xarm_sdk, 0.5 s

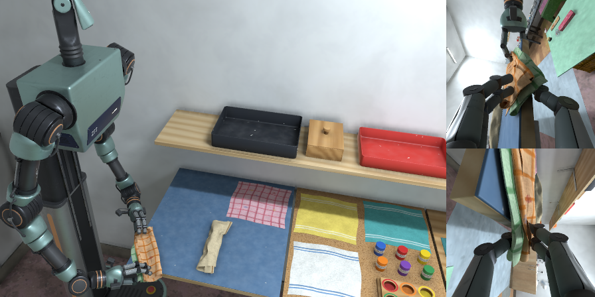R 289 -167 782, 79 57 -24, 22 11 97, 1, tips 0 -8 146, 12 12 149, -12 9 148. L 194 6 781, 54 -83 -15, -26 1 -97, 22, tips 0 20 145, 12 -20 146, -12 -18 147. Base. Camera 754 -1015 1975, -18 80 -56, 97 23 2
right.set_servo_cartesian([288.9, -167.4, 782.4, 103.9, -2.0, 125.3])
right.set_gripper_position(5)
right.move_thumb(0.0, -7.7, 146.4)
right.move_index(11.5, 11.7, 148.7)
right.move_middle(-11.5, 8.6, 148.4)
left.set_servo_cartesian([193.6, 5.9, 781.4, -98.8, -12.0, -144.8])
left.set_gripper_position(148)
left.move_thumb(0.0, 20.0, 145.2)
left.move_index(11.5, -20.0, 146.5)
left.move_middle(-11.5, -18.1, 146.7)
base.move(0.0, 0.0, 0.0)

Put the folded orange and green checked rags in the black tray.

right.set_servo_cartesian([288.6, -167.5, 780.8, 104.2, -1.9, 125.3])
right.set_gripper_position(0)
right.move_thumb(0.0, 11.5, 136.6)
right.move_index(11.5, -7.8, 140.4)
right.move_middle(-11.5, -8.5, 140.6)
left.set_servo_cartesian([192.6, 6.7, 778.0, -97.4, -10.1, -145.3])
left.set_gripper_position(3)
left.move_thumb(0.0, 6.3, 141.3)
left.move_index(11.5, -9.0, 143.9)
left.move_middle(-11.5, -6.5, 143.8)
